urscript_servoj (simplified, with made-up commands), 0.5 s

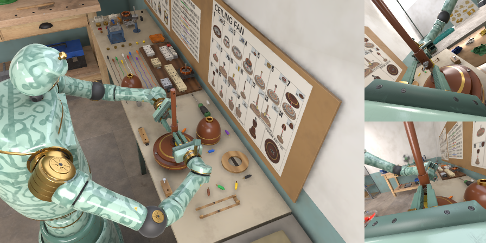R joints 60 31 -70 73 -39 65 -121, 523 -18 165, -5 100 2, 100 5 -1, 10. L joints 47 29 -45 75 -65 74 -161, 525 49 160, -1 -100 0, -65 0 -76, 41. Torso joints 314. Base. Camera 212 -854 1103, 27 67 -70, 93 -38 -1
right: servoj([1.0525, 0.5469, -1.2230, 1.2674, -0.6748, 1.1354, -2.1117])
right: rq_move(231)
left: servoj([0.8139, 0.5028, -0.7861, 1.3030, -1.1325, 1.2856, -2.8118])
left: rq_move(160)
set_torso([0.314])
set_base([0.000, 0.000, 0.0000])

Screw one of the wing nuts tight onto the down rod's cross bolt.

right: servoj([1.0542, 0.5469, -1.2251, 1.2677, -0.6770, 1.1359, -2.1101])
right: rq_move(255)
left: servoj([0.8686, 0.5447, -0.9030, 1.2997, -1.0005, 1.2396, -1.7977])
set_base([0.000, 0.000, 0.0001])
